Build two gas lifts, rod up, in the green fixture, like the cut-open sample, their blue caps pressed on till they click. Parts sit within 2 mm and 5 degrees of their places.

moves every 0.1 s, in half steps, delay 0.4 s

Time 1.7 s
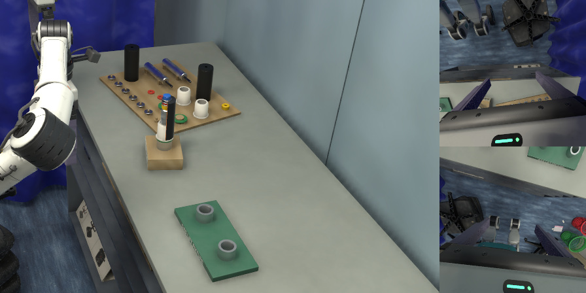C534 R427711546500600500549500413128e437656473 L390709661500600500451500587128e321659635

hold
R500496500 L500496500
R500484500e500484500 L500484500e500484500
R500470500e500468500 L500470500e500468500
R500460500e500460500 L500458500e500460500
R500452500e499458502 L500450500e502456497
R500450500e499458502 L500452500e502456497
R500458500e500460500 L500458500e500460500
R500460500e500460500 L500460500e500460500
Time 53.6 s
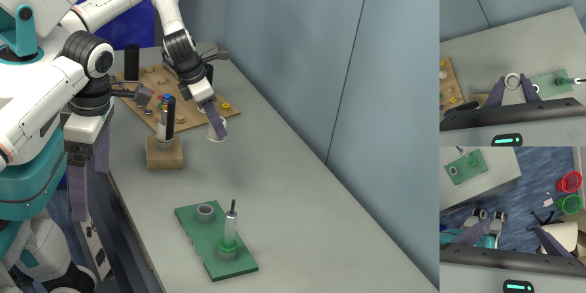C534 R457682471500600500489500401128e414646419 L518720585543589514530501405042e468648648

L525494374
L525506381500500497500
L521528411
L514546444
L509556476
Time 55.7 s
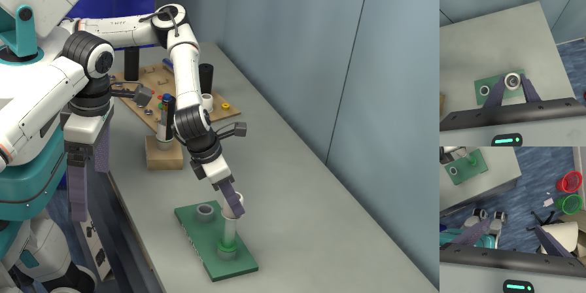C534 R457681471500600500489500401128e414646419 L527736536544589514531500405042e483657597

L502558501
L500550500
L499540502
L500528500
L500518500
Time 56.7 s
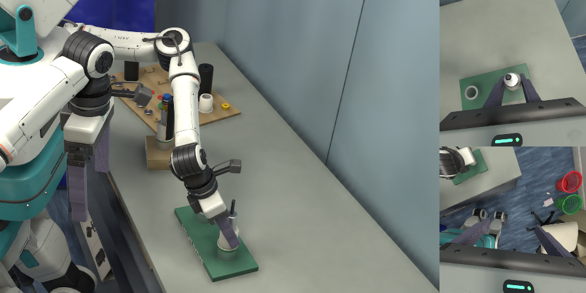C534 R457681471500600500489500401128e414646419 L527759536544589514531500405042e485669594

hold
hold
hold
hold
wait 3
L487486497
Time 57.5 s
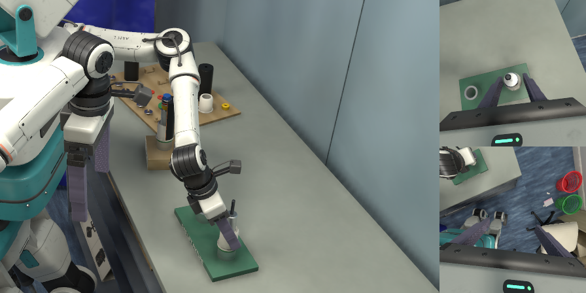C534 R457681471500600500489500401128e414646419 L527759536544589514531500405057e485669594

L471470492
L452446489500504500500
L437428495499512502500
L434418524500518500500e491432549
L442418559502522501500e486426581
L459430588502526501500e481442619
L477444608502528501497e472464645
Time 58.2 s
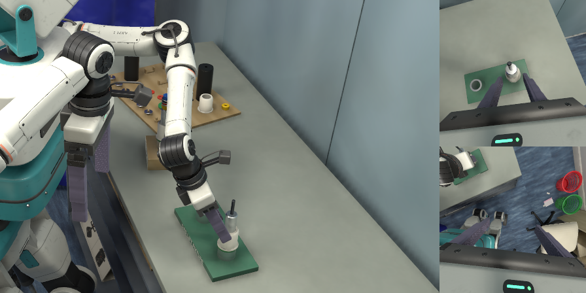C534 R457682471500600500489500401128e414646419 L519750534544589512528500404057e484665595

L490460621500530503500e458482659
L494470624502534501500e440498665
L498476627502536501500e419516666
L498478627502536501500e398534657
L493480626502538501500e380552645
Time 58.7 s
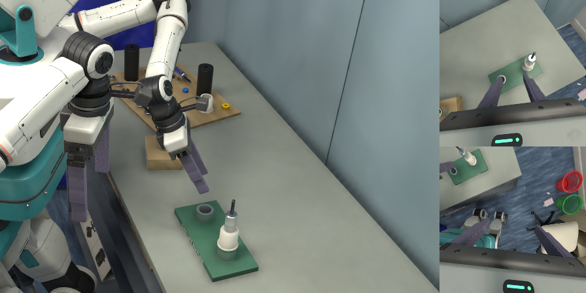C534 R457682471500600500489500401128e414647419 L508731555546589501504499400057e480649621

L489480625503538500490e368566625
L482480624503538500500e363578600
L476476622503540500497
L467472620502540501500
L458470618502540501500
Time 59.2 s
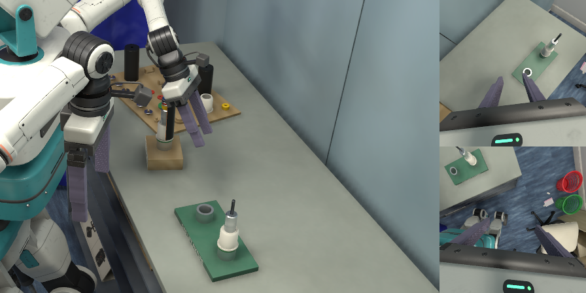C534 R457682471500600500489500401128e414647419 L506724590543589485469499405045e454656666

L452468616502540501500
L448468615502538501500e432560501
L445470615502538501500e451550497
L445474615503536503500e467532496
L450488616503534503500e480518496
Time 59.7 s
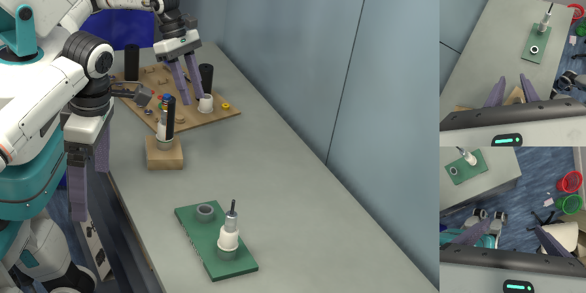C534 R457681471500600500489500401128e414646419 L497717623535589470435500424041e418679685

L455510613503532503500e478506498
L465548598503530503500e466494498
L474586577503528503500
L482610555503524500500
L489622535503522500500e483510496
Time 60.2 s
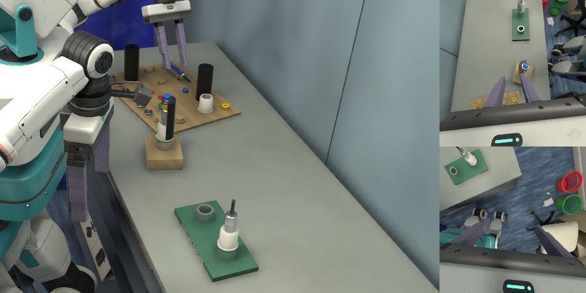C534 R457681471500600500489500401128e414647419 L483711654523588459413500451041e405691684

L494628521502516501500e490510497
L497626513503508500500e494508498
L497614507503502500500e494504498
L498596506e503504500
L500568503
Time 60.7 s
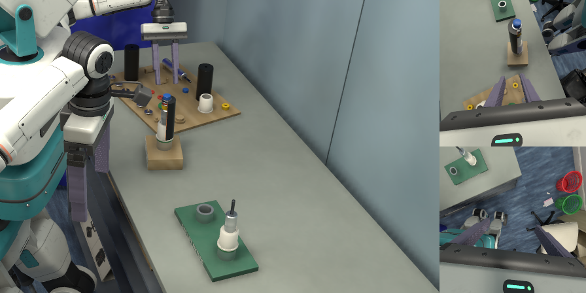C534 R457682471500600500489500401128e414646419 L477738670512589455404500473041e397692683

L500542500
L500522500
L500510500
hold
hold
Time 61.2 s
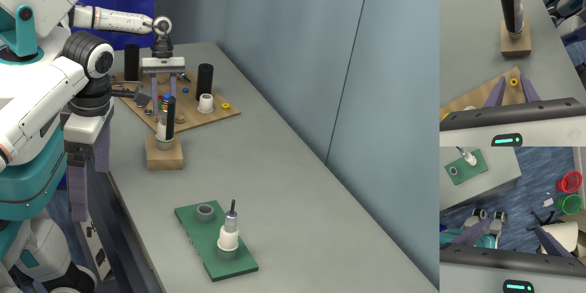C534 R457681471500600500489500401128e414646419 L477765671511589456403500475041e397693683

L500500500
hold
L500502500
L500512500
L499520502
L499522502e507488503
L502518501e507486503
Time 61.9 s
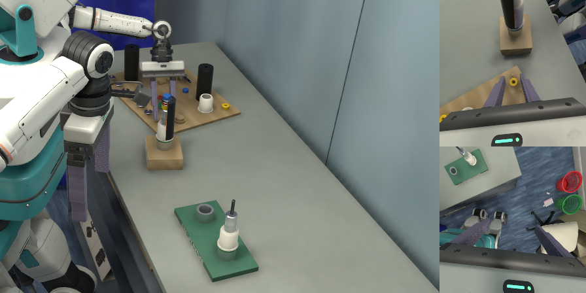C534 R457681471500600500489500401128e414646419 L477766671511589456403500475041e397693683

L500514500e507488503
L500510500e506492502
Le506492502
hold
hold
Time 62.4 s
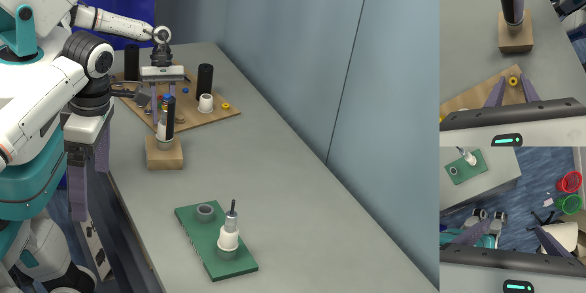C534 R457681471500600500489500401128e414646419 L477771672511589456403500475041e399690684

L500500500500500500476
hold
hold
hold
hold
hold
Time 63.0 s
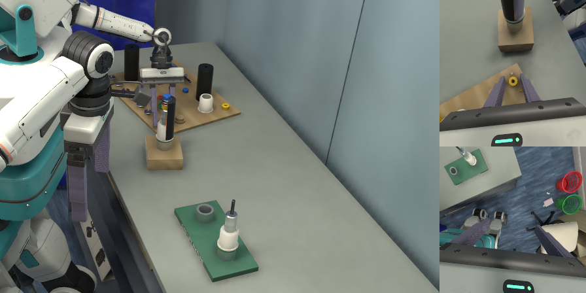C534 R457681471500600500489500401128e414646419 L477772672511589456403500475041e400689684

L500500500500500500491
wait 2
L500480500
L500456500
L501428498500494500500e474510494
L504404495500484500500
L507386488500478500500
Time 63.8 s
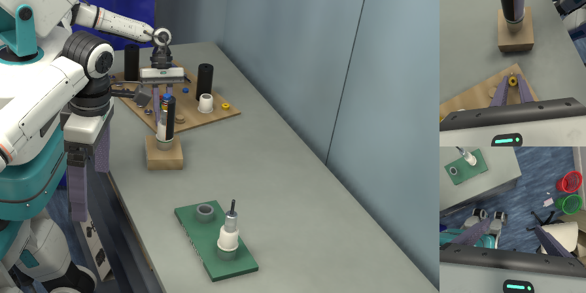C534 R457681471500600500489500401128e414646419 L477772672511589456403500475024e400689684

L512378479499474502500e483502496
L522380461499468502500e496502499
L534394442497466500500e510496503
L551424421497464500500e525486507
L568454403497462500500e545476511
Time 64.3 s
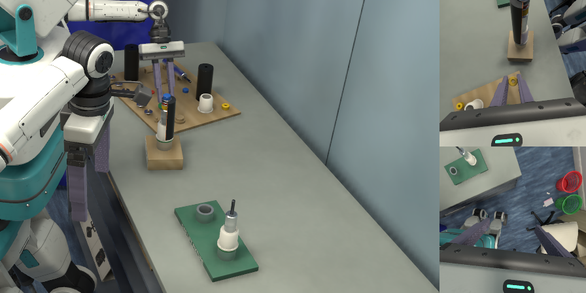C534 R457681471500600500489500401128e414646419 L478747670518589459407501462024e393690683

L581476401498458499500e564472510
L588490404498456499500
L592494405498456499500
L591496407498456499500
L588496404498454499500
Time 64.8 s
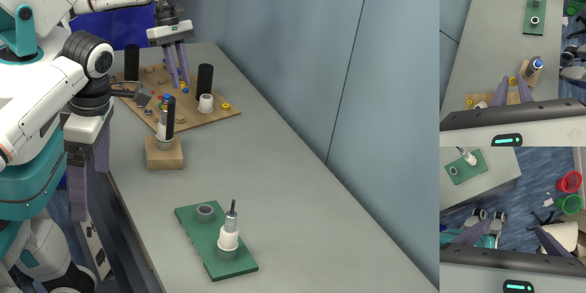C534 R457682471500600500489500401128e414646419 L491725650530590467426500433024e398687684

L582498399498454499500
L570496392498456499500
L554496386498458499500e628446431
L535494381500458497500e621444415
L517492377500458497500e613450399
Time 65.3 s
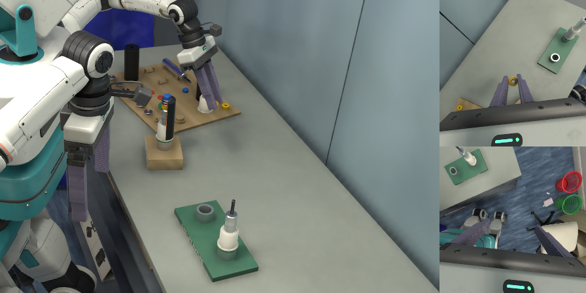C534 R457681471500600500489500401128e414646419 L516724624541590483461500408024e426675683

L501494375500460500500e602456387
L494494374499464502500e589464374
L488494375497468500500e573472369
L488494375498472499500e558478365
L492496373498476499500e544484360
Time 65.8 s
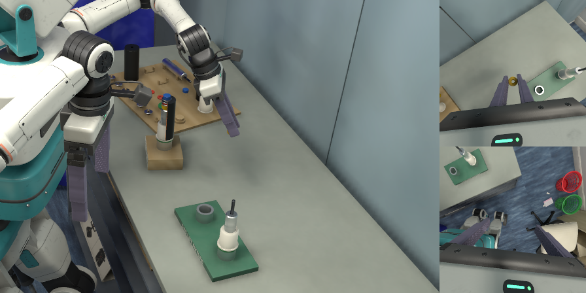C534 R457681471500600500489500401128e414646419 L526722591545589501501501400024e461660662

L501498372498482499500
L509500381
L513506398498498499500
L514514429
L510522459
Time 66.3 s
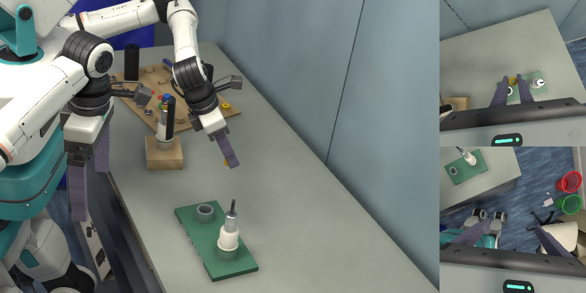C534 R457682471500600500489500401128e414646419 L524721553543589514530500405024e482653617

L508526483
L503522497500502500500
L500512500
L500504500
hold
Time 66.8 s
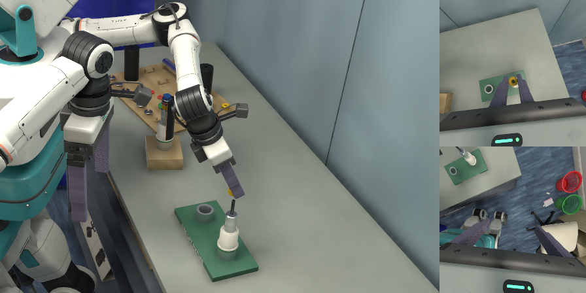C534 R457681471500600500489500401128e414646419 L527725535543589514531500405024e483656599

hold
L502504501
L503510503
L503516503
L500524500
L499536502
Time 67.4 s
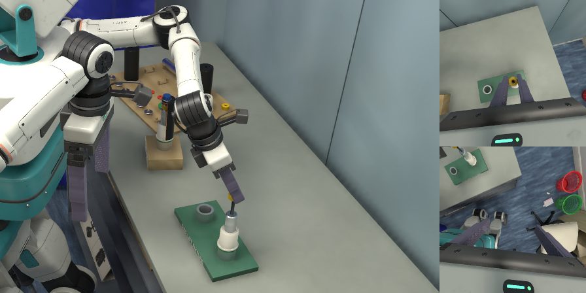C534 R457681471500600500489500401128e414646419 L527727535543589514531500405024e483658599

L500546500
L500536500
L500522500
L500510500
hold
